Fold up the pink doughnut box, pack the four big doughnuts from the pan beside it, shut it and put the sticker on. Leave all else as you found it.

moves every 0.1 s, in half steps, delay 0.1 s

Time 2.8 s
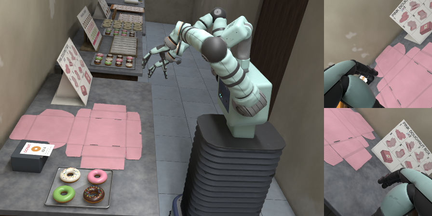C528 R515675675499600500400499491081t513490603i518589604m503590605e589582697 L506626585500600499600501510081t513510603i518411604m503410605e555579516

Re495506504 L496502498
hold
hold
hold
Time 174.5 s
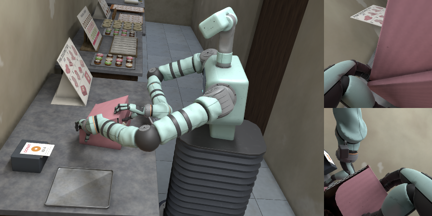C528 R473685564420559506441422479046t512510604i518570605m503569605e511660639 L433706551480595523562531428057t513495605i518426605m503426605e506651475

R511530501502500509500i500498501
R511526501500500500500i500497501 Li500501501
R508516501500500497500
Ri501495500
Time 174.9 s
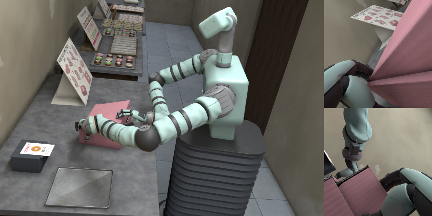C528 R476692564416554507446419478048t513509604i517571606m503569605e513665637 L433706551480595523562531428057t513495605i518425605m503426605e506651475

Rt501501501 L503496500
Rt501501501i501494500
R500500503499500498500t501499501i500496500m500502500 L500496497t500497500i500499500m500503500
R498498501500500490500 L486488483t500492500m500508500
R497496500500500482500t500498500 L473478467501498502500t500498500i500501500m500501500
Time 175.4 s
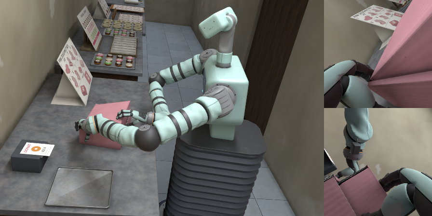C528 R476692564417555507445419479047t513510605i518571606m503569605e514666638 L433706551480595523562531428057t513495605i518425606m503426605e506651475

R496494498498502478500e491484502 L470476460501486504500t500489500i500509500m500503500
R496494498498502478500t500499500 L474478459499474508500t500499500i500501500m500502500
R500498500498500473500 L480480462500470513500t500496500i500505500m500505500
R506504501498500466500i500497499 L486482467501472514500t500498500i500504500m500505500
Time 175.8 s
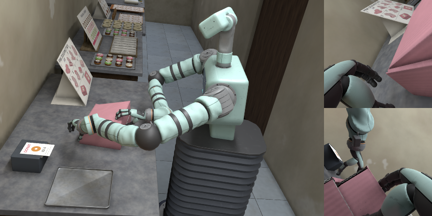C528 R475691564426567507433428480051t513507605i518570606m503571605e512664638 L426702542475594521568533434044t513487605i518430606m503431605e507648472

R508508501497500464500e496490508 L490484469500470516500i500504500m500504500
R508510501497500464500e495488507 L492488471500468518500i500505500m500503500
R508514501498500466500e495490507 L493492472501468520500t500495499
R508518501498500468500 L498496476501468520500t501485497i500510498m500505499
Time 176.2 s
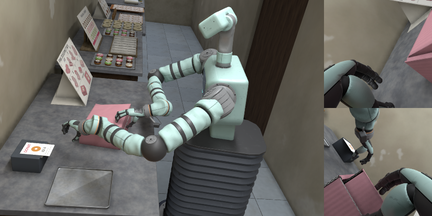C528 R477694564446584505417448482050t513508605i518570605m503571605e512662640 L423699535460591514577542451038t513485605i518433606m503436605e514659470

R506520501497500474500 L502498477502470522500t500498500i500502500m500501500
R504520502498500481500 L506500479503472523500t500504501m500499500
R503510503500500490500i501498501 L508502481503472523500
R501498502499500496500 L508504481502472524500
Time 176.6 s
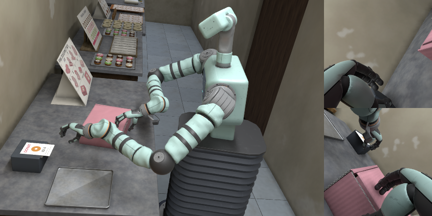C528 R478699563464593503408465482050t513508605i518570605m503571605e512662641 L422699529445583506578554470029t513480604i518438605m503438605e523675473

R501484502 L509506482503472526500
R501468502 L508508481504472527500e543558555
R501450502i500501500e490478500 L506506479504474527500e538548556
R499440506502498499500i499502500 L505504478506476526500e536542563
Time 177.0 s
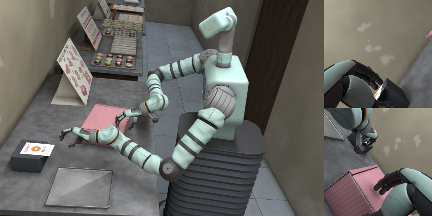C528 R479696564466594503407467483049t513508605i518568606m503571605e511661641 L423700523430571495571569488035t513484605i518437606m503437605e533689483

R483448530502486496500 L503504475506476526500e529536564
R465462555502472490500 L500504472506476526500
R458468565501466489500 L493502469507478528500
R456468567501466489500 L490498469506480526500
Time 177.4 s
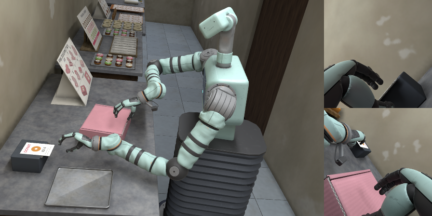C528 R475686569470595501408471472050t513508605i517570606m503571605e509650651 L422701516419557485557582504035t513484605i518437606m503437605e540696495

R456468567501464489500 L495498481503488516500
R458468565501464489500 L501496494502496506500
R457466564501466489500
R457468564503466487500
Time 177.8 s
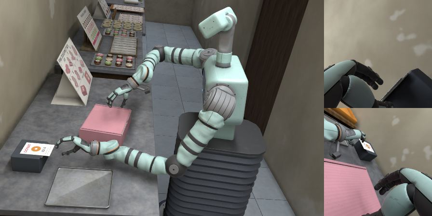C528 R465680584478598495417479448050t513508605i517570606m503571605e514636670 L420700511414547479546588511035t513484605i518437606m503437605e539697499

R458470560501468489500
R460472556500472490500
R462472554501472492500
R466474551502474493500
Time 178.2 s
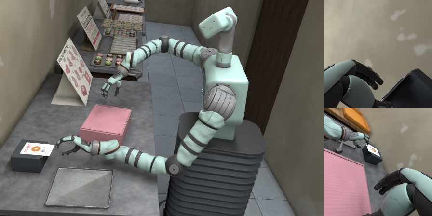C528 R456674597489599492431486429050t513508605i517570606m503571605e519625677 L420700512415547479546588512035t513484605i518437606m503437605e539697499

R483482530501482494500
R496492508
hold
hold
